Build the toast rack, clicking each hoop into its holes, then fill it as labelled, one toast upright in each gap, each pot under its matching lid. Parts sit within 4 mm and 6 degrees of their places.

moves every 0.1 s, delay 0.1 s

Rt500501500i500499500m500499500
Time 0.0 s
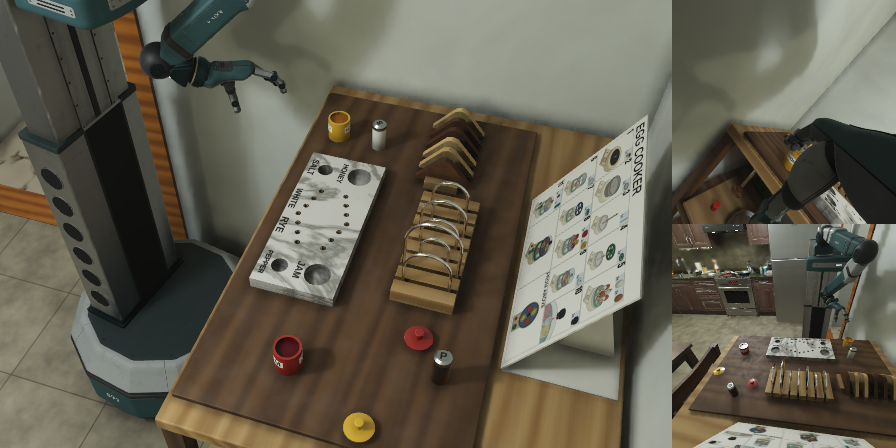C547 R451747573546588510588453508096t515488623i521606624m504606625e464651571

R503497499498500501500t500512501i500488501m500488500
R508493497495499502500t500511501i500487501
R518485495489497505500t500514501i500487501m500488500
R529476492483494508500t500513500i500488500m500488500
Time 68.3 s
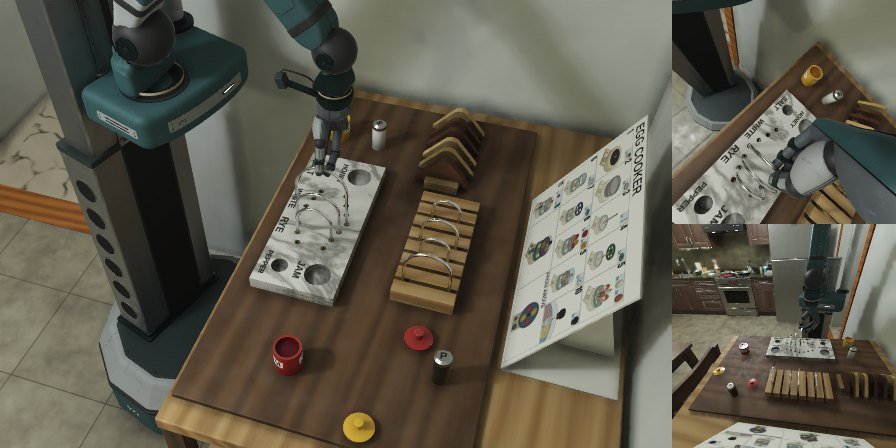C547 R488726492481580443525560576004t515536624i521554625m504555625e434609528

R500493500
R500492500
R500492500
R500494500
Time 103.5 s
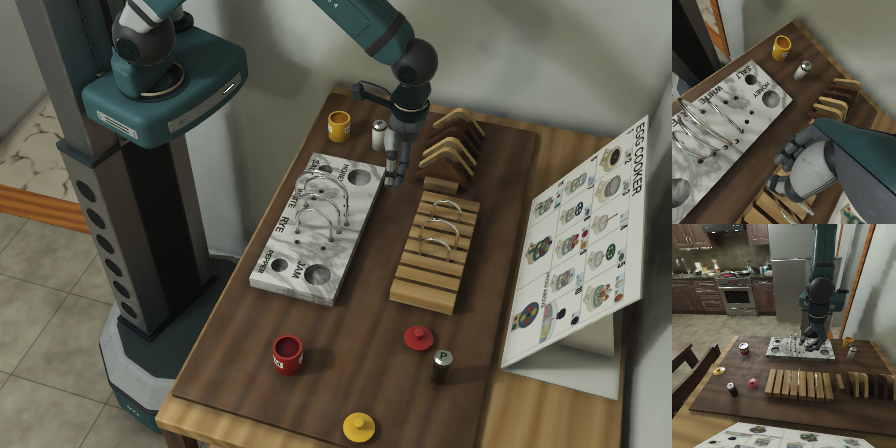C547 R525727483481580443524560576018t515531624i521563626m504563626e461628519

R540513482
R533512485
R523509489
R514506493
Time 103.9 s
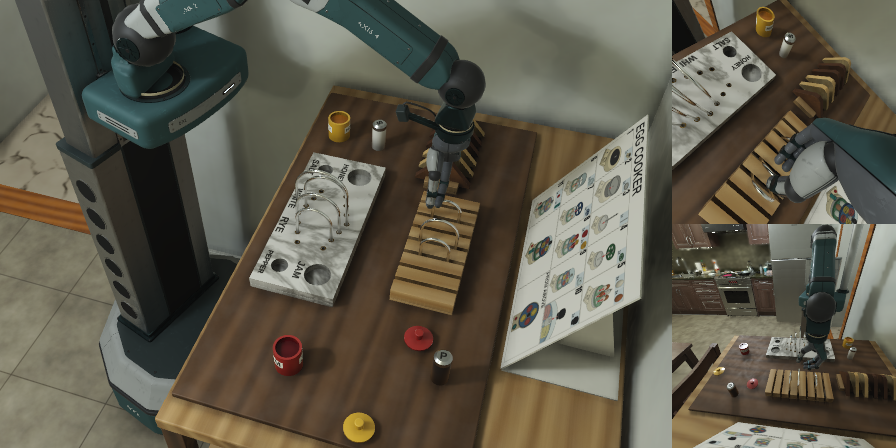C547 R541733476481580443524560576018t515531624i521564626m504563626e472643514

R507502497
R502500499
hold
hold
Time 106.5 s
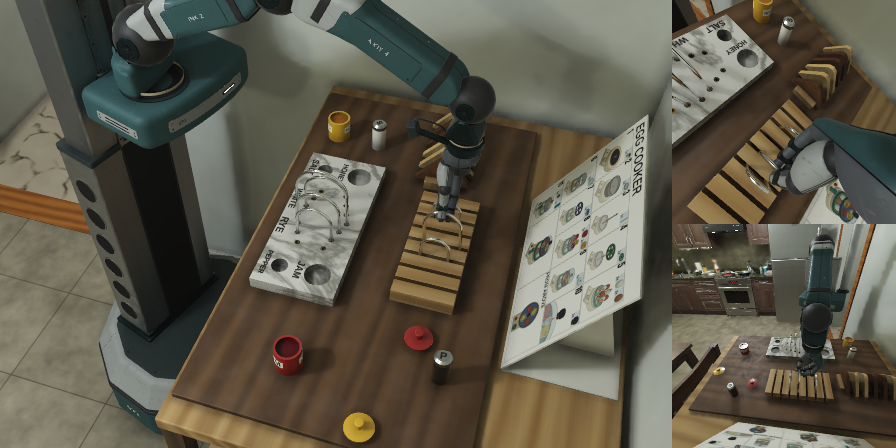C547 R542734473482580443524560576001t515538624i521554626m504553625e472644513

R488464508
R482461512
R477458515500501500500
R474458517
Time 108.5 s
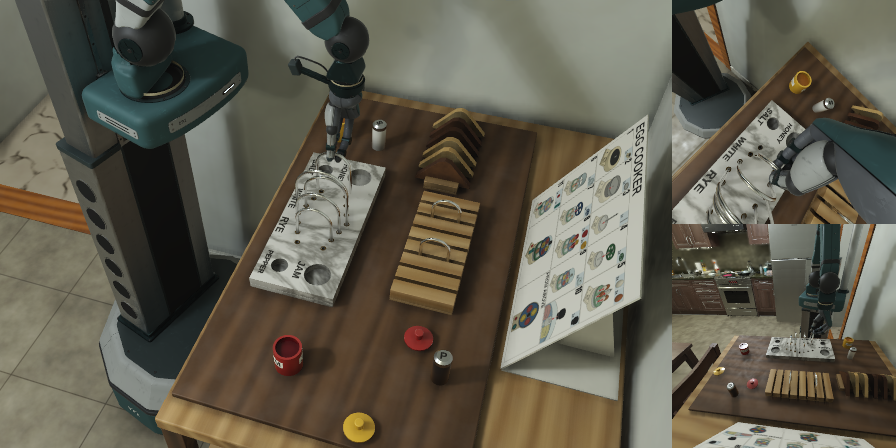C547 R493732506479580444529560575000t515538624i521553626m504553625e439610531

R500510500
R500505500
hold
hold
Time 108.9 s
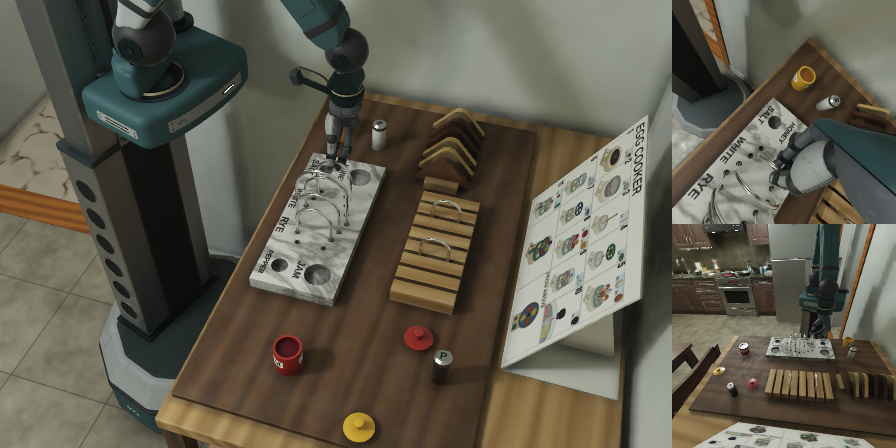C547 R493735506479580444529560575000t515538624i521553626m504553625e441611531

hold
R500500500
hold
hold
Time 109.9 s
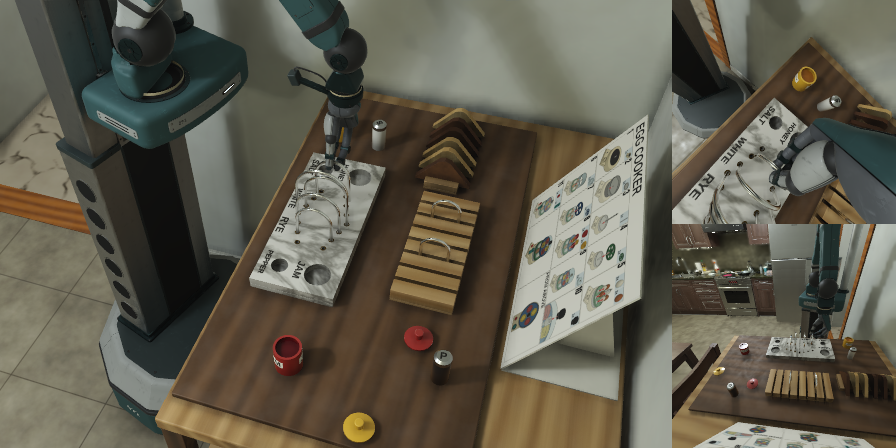C547 R492735505479580443528560575000t515538624i521553626m504553625e440611531

R496499499
R497500499
R498500499
Rt501501500m499499500
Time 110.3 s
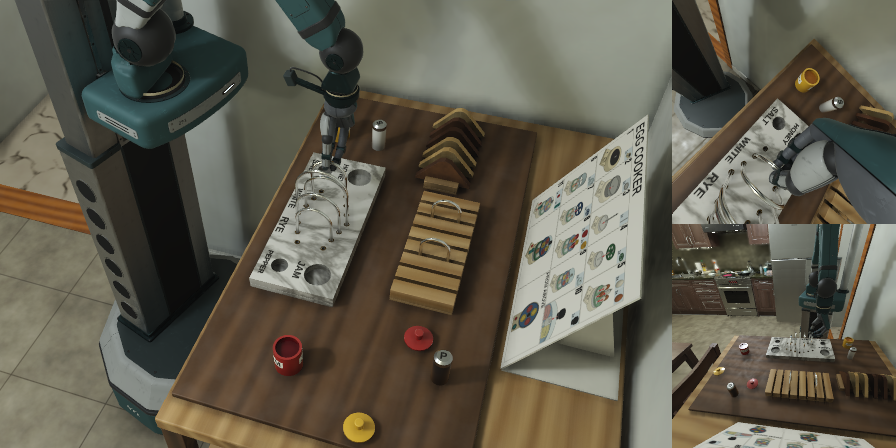C547 R491735505480580443528560575000t515538624i521553626m505553625e440611531

hold
hold
hold
Rt500502499
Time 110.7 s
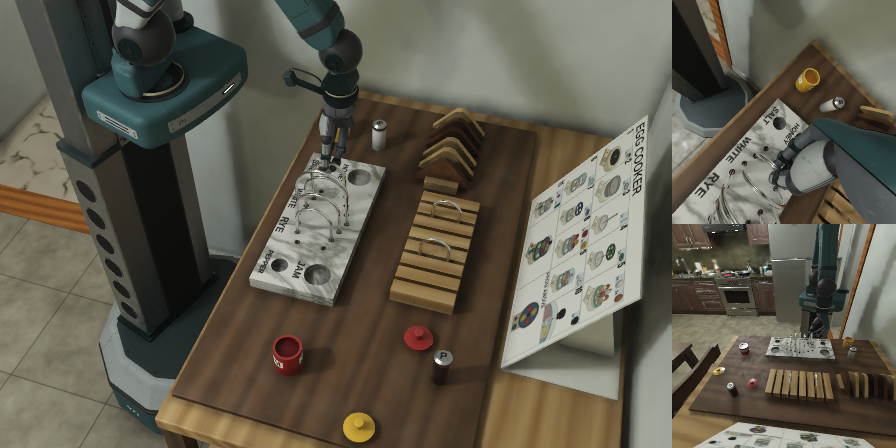C547 R491735505480580443528560575001t516538625i521553626m504553626e440611531

hold
hold
R500500500500499500500
R500501500
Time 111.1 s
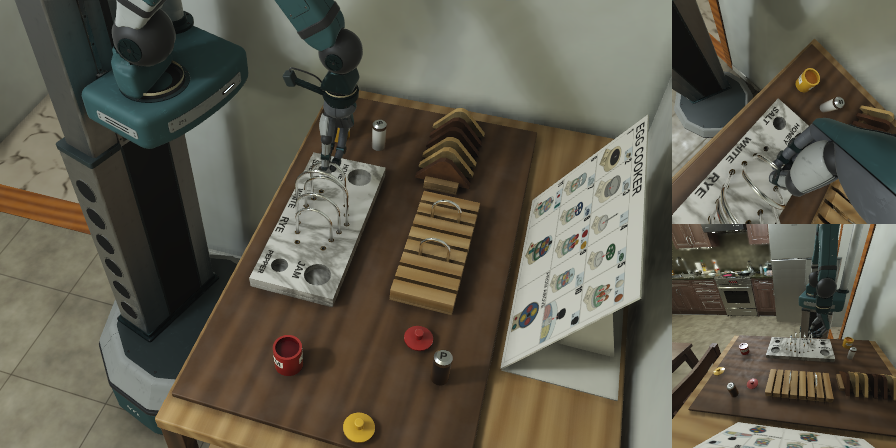C547 R491735505480580443528560575000t516538624i521553626m504553626e440611531

R499502500
R499503499
R500504499
R500504500
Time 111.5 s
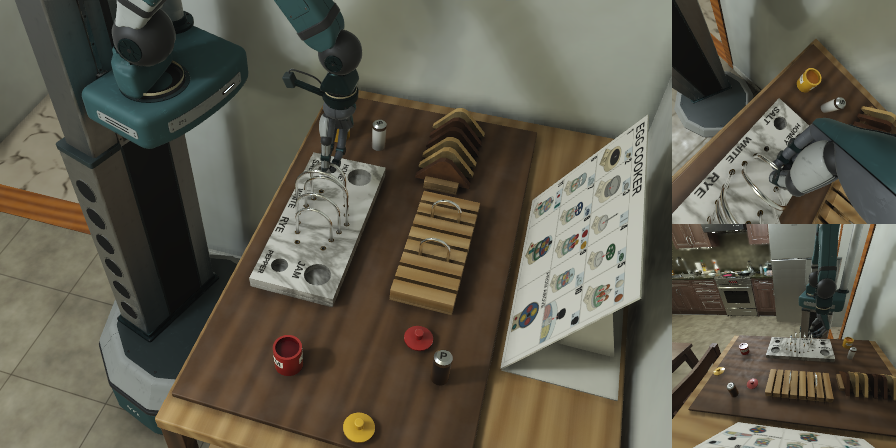C547 R490736505480580443527560575000t516538624i521553626m504553626e440611530

R500504500t500501500
R500504500
R500504500
R500503500t500501500
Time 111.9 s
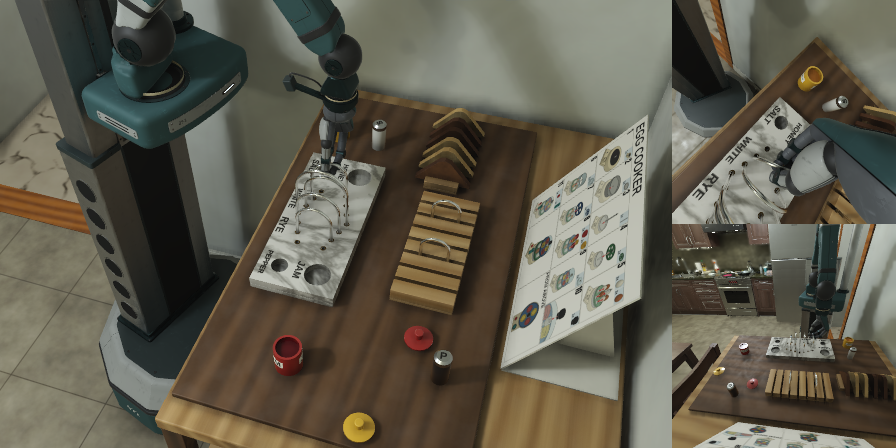C547 R491737505480580443527560575000t516539624i521552625m504553625e441612530

hold
hold
Rm500499500
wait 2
R500499500
R500497500t500501500i500499500
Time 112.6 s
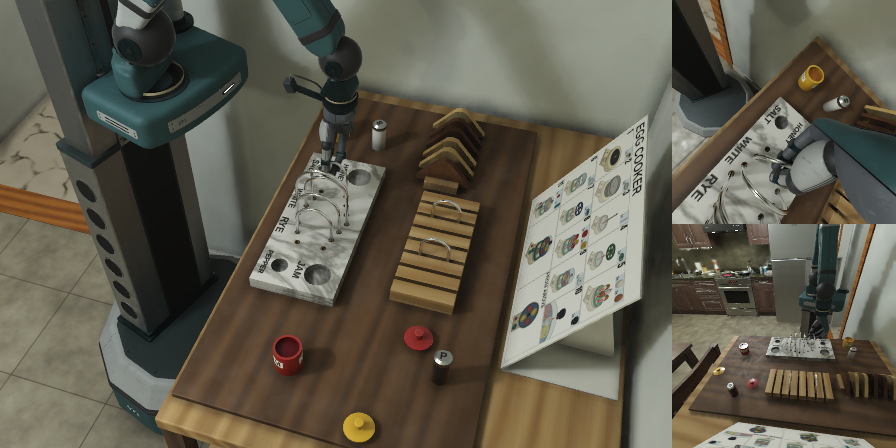C547 R491738505480580443527560575000t516539624i521552625m504552625e442612530

R500496500
hold
Rm500499500
Ri500498499
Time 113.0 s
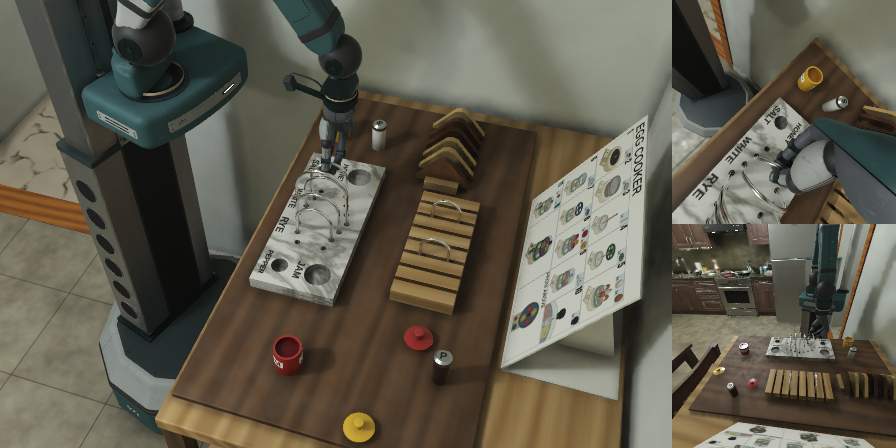C547 R491737505480580443527560575000t516540624i521552626m504552625e441611530

Rt500501499
hold
R500499500
R500498500
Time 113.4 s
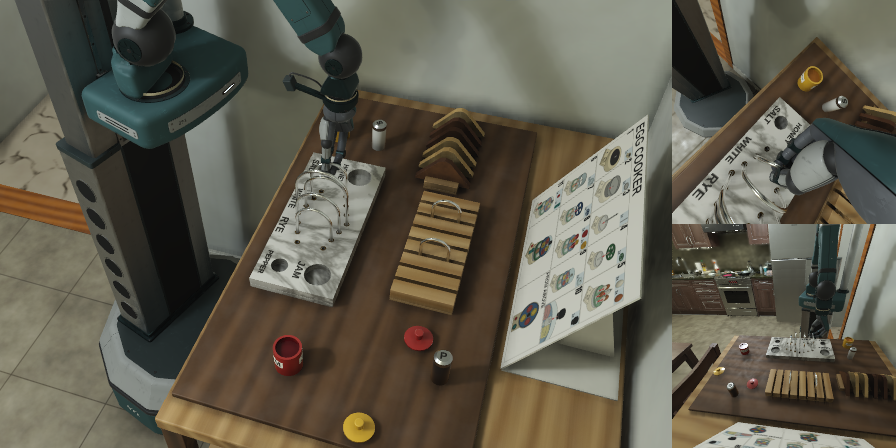C547 R491737505480580443527560575000t516540624i521552625m504551625e441611530

R500496500
R500495500
R500495500
hold
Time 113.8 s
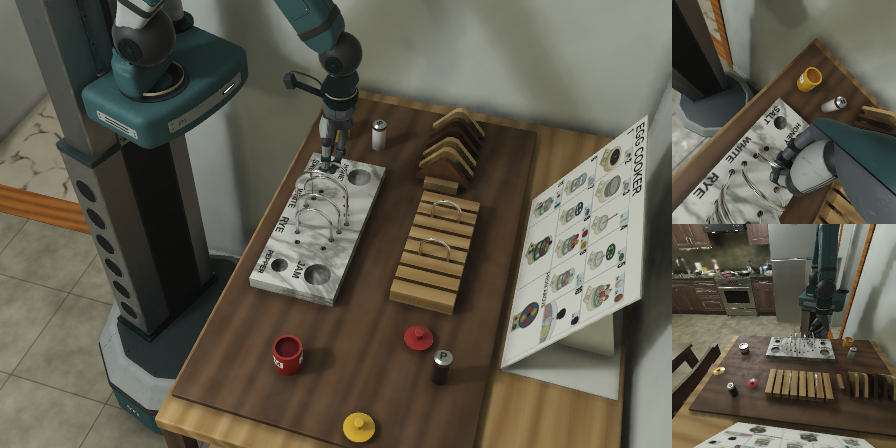C547 R491736505480580443527560575000t516540624i521552625m504551625e440611530

R500498500
hold
hold
hold
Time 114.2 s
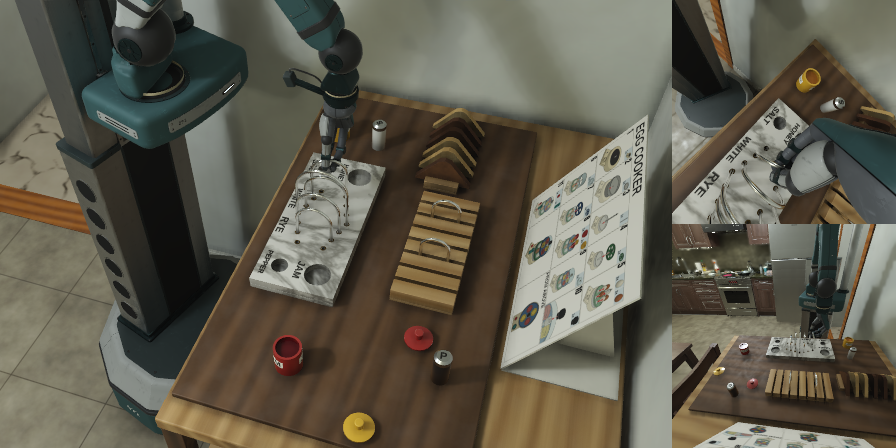C547 R491735505480580443527560575000t516540624i521552625m504551625e440611531

hold
hold
hold
hold
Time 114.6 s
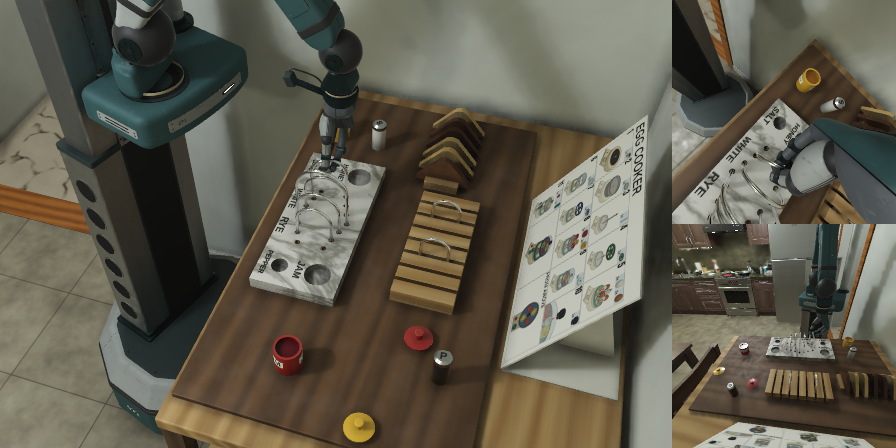C547 R491735505480580443527560575000t516540624i521552625m504551625e440611531

hold
R500500499500501500500
R500500499500502500500
R500500498500503500500
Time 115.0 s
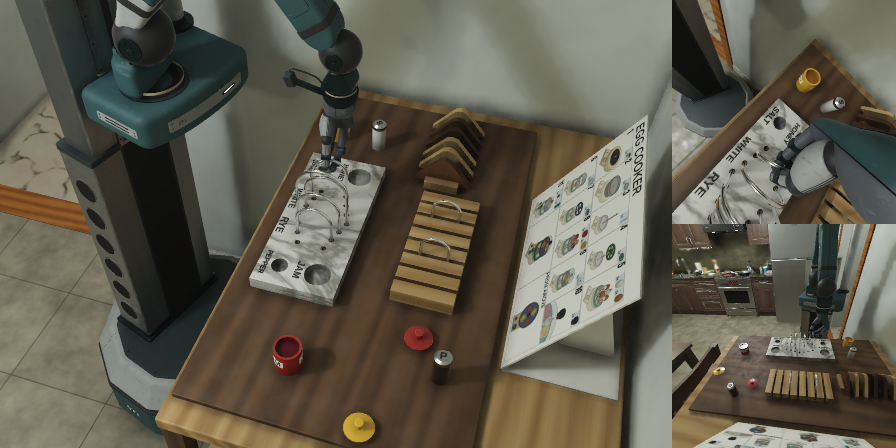C547 R491735505480580443527560575000t516540624i521552625m504551625e440611531

R500500497500505500500
R501501496500507500500
R501501495500508500500
R501501494500508500500
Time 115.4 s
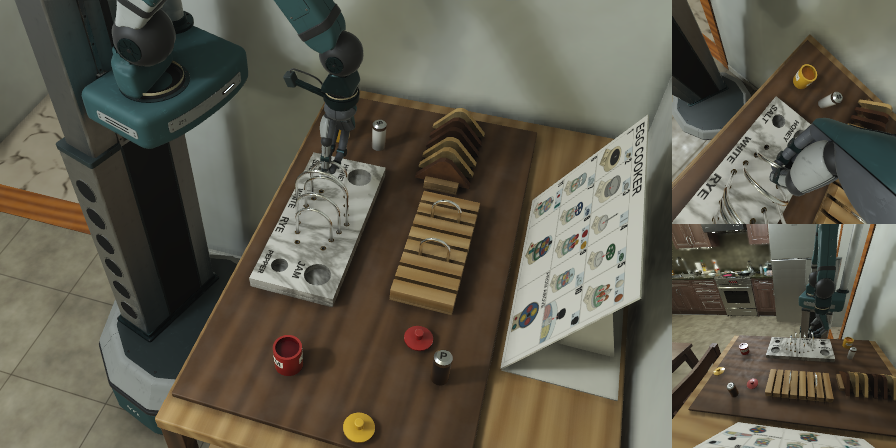C547 R491735503475580445534560573000t516540624i521552625m504551625e441611529

R501501495500508500500
R501501496500507500500
R501500497500506500500
R500500497500504500500
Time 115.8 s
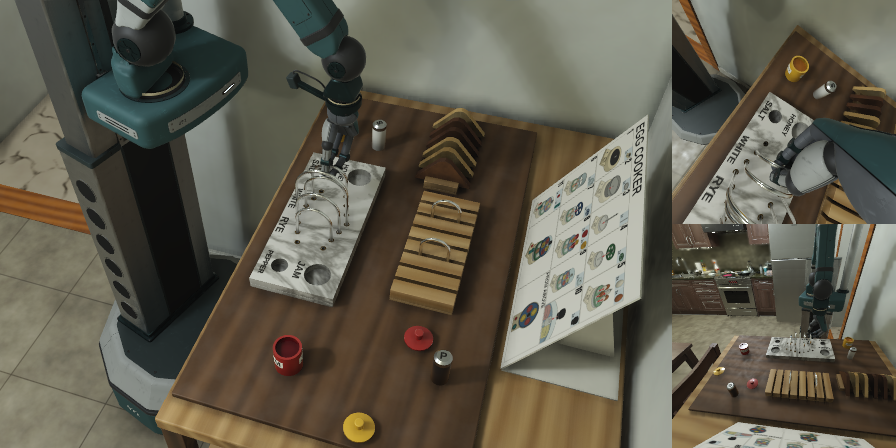C547 R491736501469580448541560568000t516540624i521552625m504551625e442612528

hold
R500500499
hold
hold
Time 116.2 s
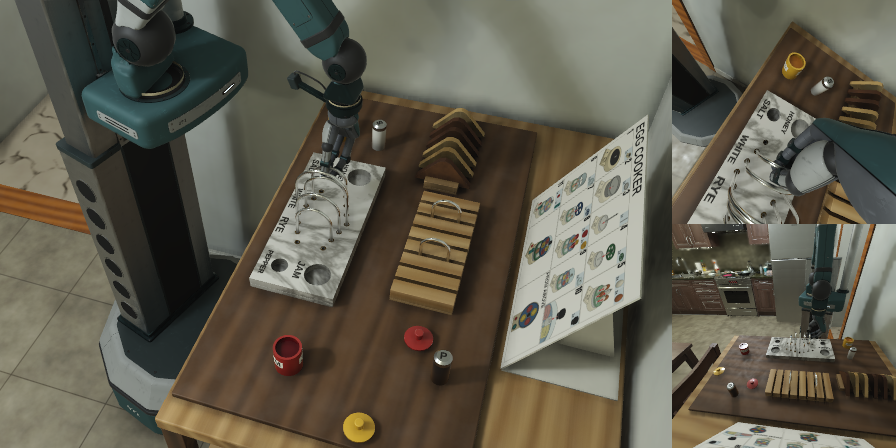C547 R491736501468580449543560567000t516540624i521552625m504551625e442612528

hold
R500500500500501500500
hold
hold
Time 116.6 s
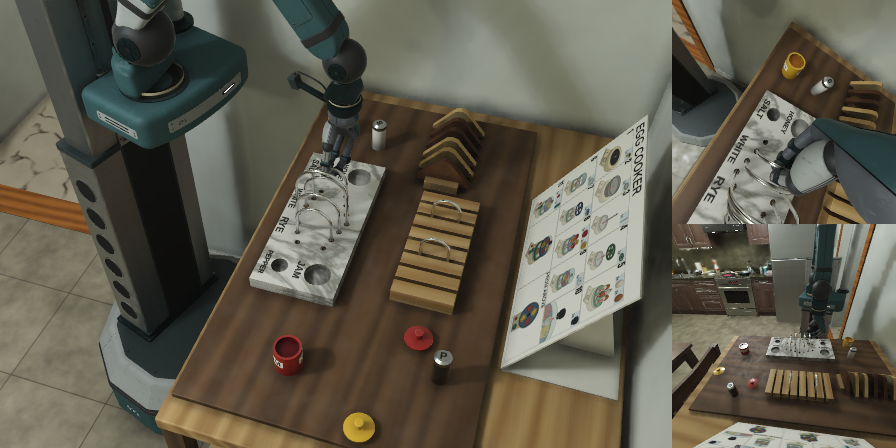C547 R491736501467580449543560567000t516540624i521552625m504551625e442612528

hold
R500500499
R500501499
R500503499
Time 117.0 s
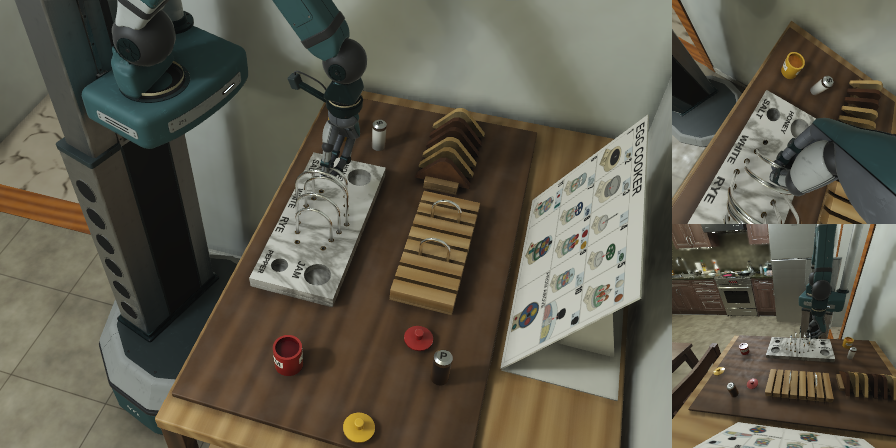C547 R491736501467580450544560567000t516540624i521552625m504551625e442612528

R500504500
R500504500
R500503500
R500502500
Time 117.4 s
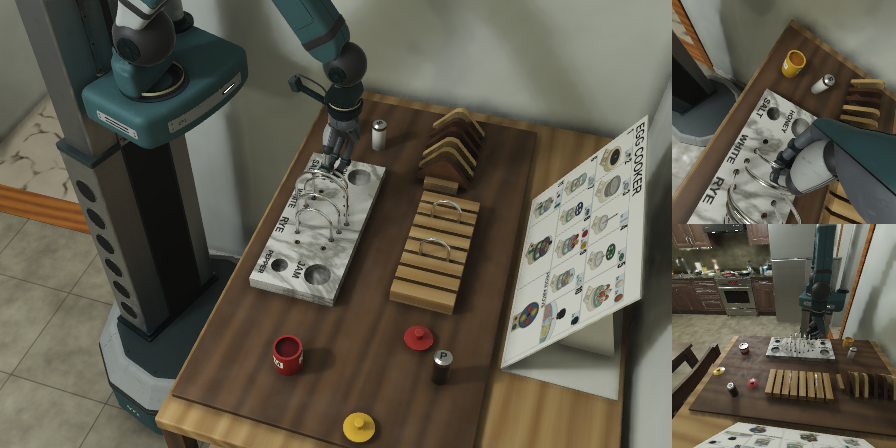C547 R491737500467580450544560567000t516540624i521552625m504551625e443613527

hold
hold
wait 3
R500501500
R500502500
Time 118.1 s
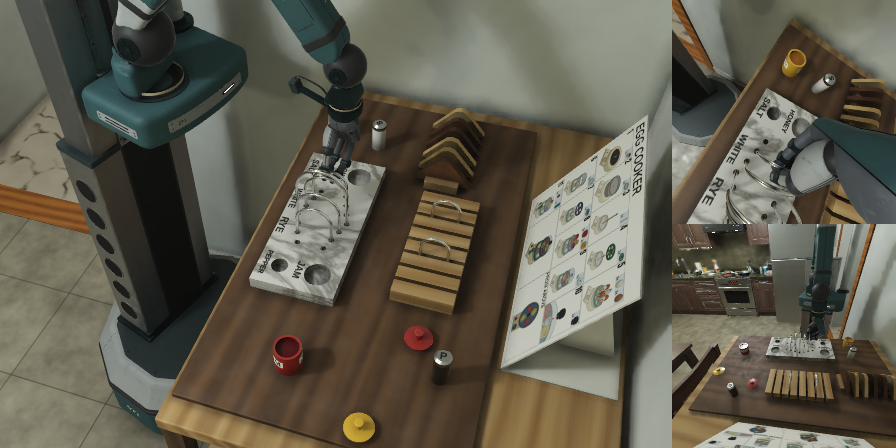C547 R491738500467580450544560567000t516540624i521552625m504551625e443613527

R500504500
R499505500
R499505500
R500503500
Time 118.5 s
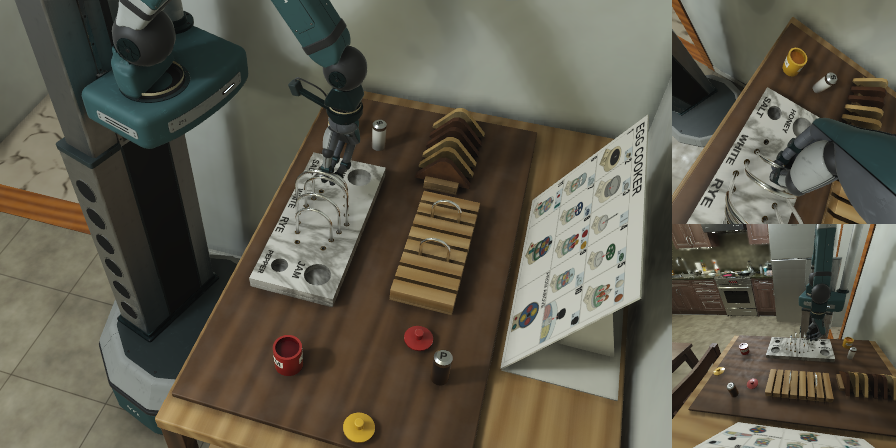C547 R491739501467580450543560567000t516540624i521552625m504551625e444614527

hold
hold
R500500500
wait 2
Rt499499501i500502501m500503500
R500500501t499494501i500507501m500508500
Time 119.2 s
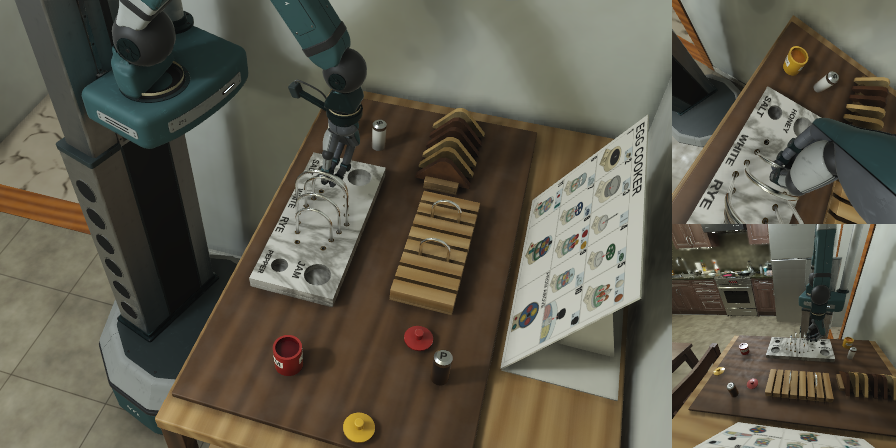C547 R491740501467580450544560567000t516540624i521552625m504551625e445614527

Rt500491501i500512501m500512500
Rt500492500
R501500500i500506499
R501499501
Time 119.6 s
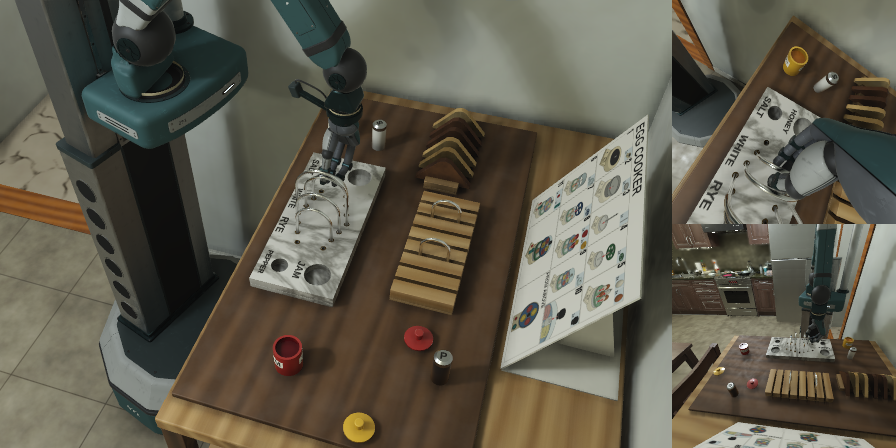C547 R491740501467580449544560567016t515532624i521563626m504562625e445614527

R502496504
R503493506
R504491507
R504491506500499500500t500505500i500496500m500495500
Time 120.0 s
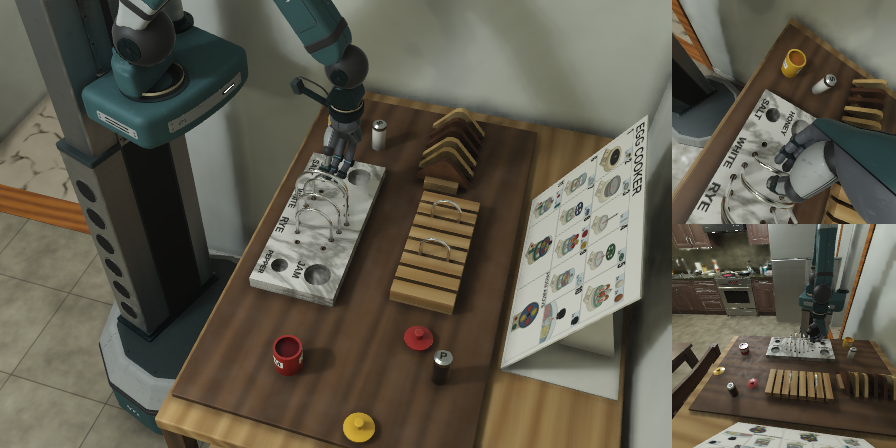C547 R492739502467580450544560567018t515530624i521563625m504563625e444614528

R501492503500495500500
R499493500500490500500i500496500m500494500
R496494497500486500500t500504500i500496500m500494500
R495495496500485500500t500504500i500496500m500494500
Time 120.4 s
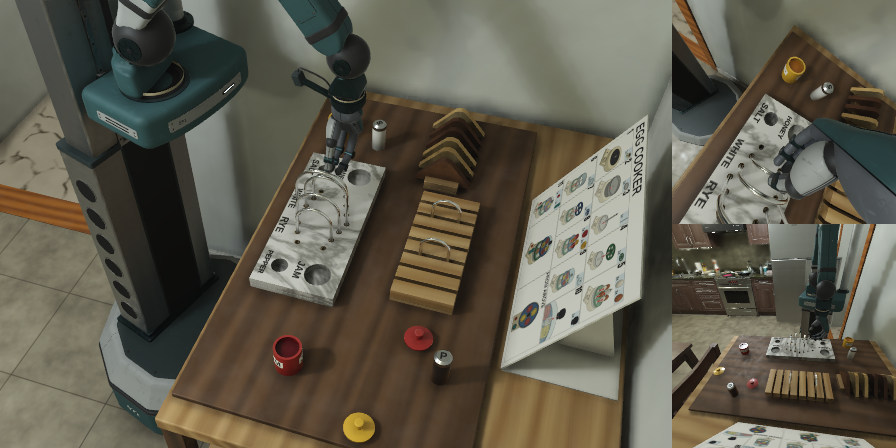C547 R493735504473580446537560571009t515535624i521559625m504558626e441612529

R496497496500488500500t500504500i500496500m500494500
R497498497500491500500t500504500i500495500
Rt500504500i500495500
Rt500504500i500495500
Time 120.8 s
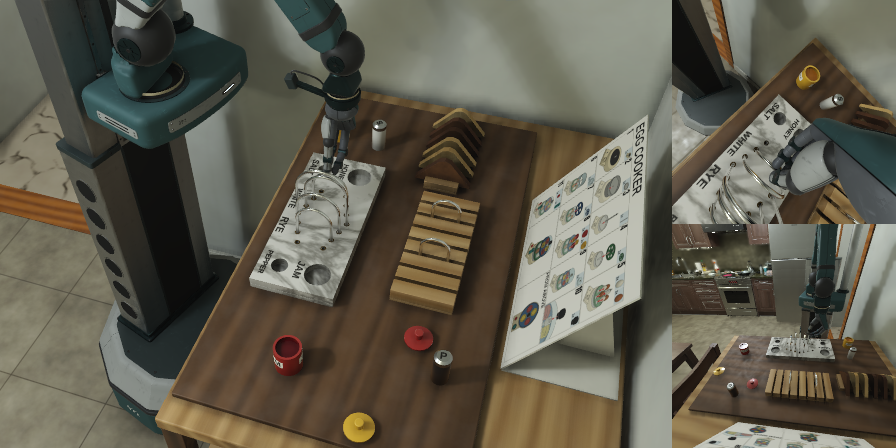C547 R491734502482580443525560576000t516540624i521554625m504551626e439611530

R500500500500500500500t500503499i500498499m500498499
Rt500508497i500495498m501497498
hold
Rt500503499i500498499m500499500
hold
